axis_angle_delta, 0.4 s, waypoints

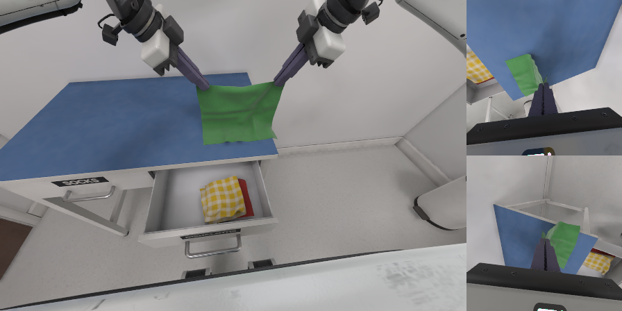R 584 -199 920, 38 29 -88, -92 0 -40, 2. L 586 22 921, 27 -49 -83, 95 0 31, 2. Base. Head -7 52. Camera 145 -9 1147, 62 -7 -78, -12 -99 0

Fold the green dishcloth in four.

right position: 2.3 0.0 -2.1; rotation: 0.10 -0.78 -0.62 0.2; gripper: 0.4
left position: 2.3 0.0 -2.1; rotation: 0.09 -0.84 0.54 0.2; gripper: 0.4
base: 0.0 0.0 0.0
